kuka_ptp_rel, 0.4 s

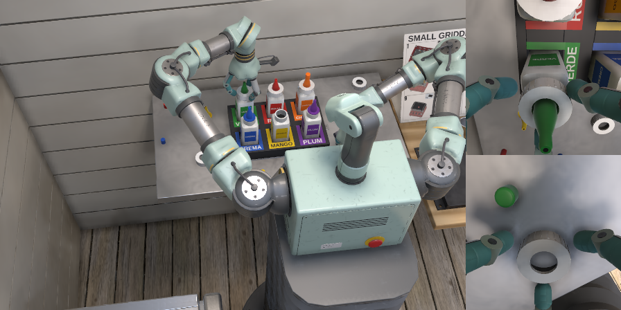R joints 100 28 -122 133 -124 75 59, 341 -121 17, 0 0 -100, -91 -42 0, 62, tips 0 -39 147, 34 20 146, -34 19 146. L joints 108 33 -109 92 -105 97 -122, 534 178 154, 0 0 -100, -85 -52 0, 51, tips 0 32 146, 30 -18 146, -28 -16 146. Torso joints 396. Base. Camera -661 318 1497, 58 -5 -81, -11 -99 -2

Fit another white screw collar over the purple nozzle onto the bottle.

R: PTP_REL {A1 -0.07, A2 -0.02, A3 -0.04, A4 -0.04, A5 -0.08, A6 -0.02, A7 0.03}
R: GRIP(62.1)
L: PTP_REL {A1 -2.86, A2 0.72, A3 4.62, A4 0.06, A5 -4.29, A6 4.12, A7 46.61}
L: GRIP(51.0)
L: SET_thumb({thumb_x 0.0, thumb_y 1.3, thumb_z 0.1})
L: SET_index({index_x -0.7, index_y 0.6, index_z -1.0})
L: SET_middle({middle_x -1.0, middle_y -0.7, middle_z 0.0})
